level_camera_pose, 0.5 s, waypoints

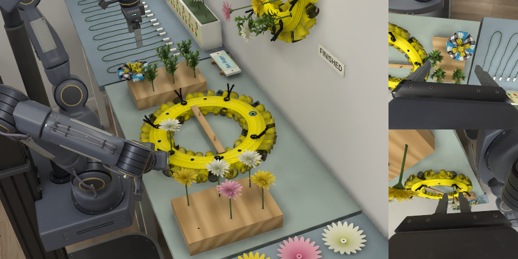R -204 980 1146, 10 68 72, -99 0 14, 26. L -294 901 1722, 0 100 0, -32 0 95, 110. Base. Camera 1136, -6 61 79, 99 10 0
R449745537510568572401500514026 L426725681500600500468500595110 B500500500

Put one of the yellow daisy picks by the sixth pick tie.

R455741505527571566408500538026 L426725680
